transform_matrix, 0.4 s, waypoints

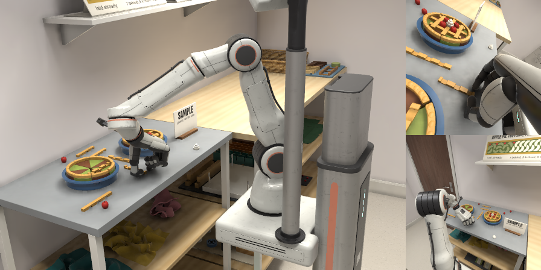R 478 141 861, 15 -2 -99, -14 -99 0, 9, tips 24 45 155, 25 89 157, 9 62 104, -14 57 93, -31 57 82. Base. Camera -468 1327 1564, 48 -80 -35, -86 -50 -4
matrix: 0.979 -0.137 0.149 0.478 -0.136 -0.991 -0.020 0.141 0.151 -0.001 -0.989 0.861; gripper: 0.009; thumb: 0.024 0.045 0.155; index: 0.025 0.089 0.157; middle: 0.009 0.062 0.104; ring: -0.014 0.057 0.093; little: -0.031 0.057 0.082
base: 0.000 0.000 0.000

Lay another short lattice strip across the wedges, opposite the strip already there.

matrix: 0.984 -0.129 0.121 0.482 -0.128 -0.992 -0.019 0.141 0.123 0.003 -0.992 0.862; gripper: 0.008; thumb: 0.025 0.046 0.155; index: 0.025 0.088 0.157; middle: 0.009 0.062 0.105; little: -0.030 0.056 0.084
